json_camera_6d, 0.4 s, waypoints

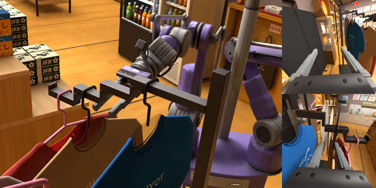R -81 33 832, -55 58 -59, -83 -31 47, 36. L 509 39 997, -54 41 -73, -84 -24 49, 80. Camera 1797, 8 -89 -46
{"right": {"position": [-0.081, 0.033, 0.832], "rotation": [-0.087, -0.750, -0.655, -0.829, -0.310, 0.466], "gripper": 0.036}, "left": {"position": [0.509, 0.039, 0.997], "rotation": [-0.023, -0.881, -0.472, -0.839, -0.240, 0.488], "gripper": 0.080}}

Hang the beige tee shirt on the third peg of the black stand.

{"right": {"position": [-0.098, 0.037, 0.846], "rotation": [-0.085, -0.757, -0.648, -0.822, -0.315, 0.475], "gripper": 0.036}, "left": {"position": [0.510, 0.039, 0.997], "rotation": [-0.023, -0.881, -0.472, -0.839, -0.240, 0.488], "gripper": 0.080}}
